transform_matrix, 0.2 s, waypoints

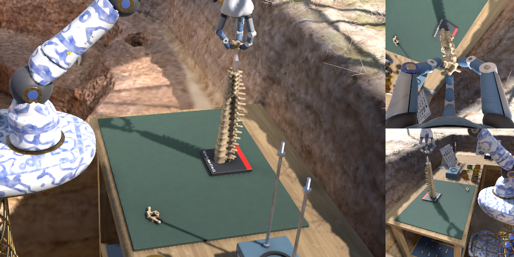R 637 13 423, 10 0 -100, 100 1 10, 37, tips 0 -27 146, 24 14 146, -22 12 146. Base. Camera 48 -1508 1110, 25 82 -52, 96 -26 6
matrix: -0.012 0.995 0.096 0.637 1.000 0.012 -0.001 0.013 -0.002 0.096 -0.995 0.423; gripper: 0.037; thumb: 0.000 -0.027 0.146; index: 0.024 0.014 0.146; middle: -0.022 0.012 0.146
base: 0.000 0.000 0.000

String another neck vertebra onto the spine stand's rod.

matrix: -0.021 0.996 0.088 0.638 1.000 0.020 0.011 0.013 0.009 0.088 -0.996 0.414; gripper: 0.022; thumb: 0.000 -0.016 0.142; index: 0.010 0.006 0.140; middle: -0.006 0.004 0.140
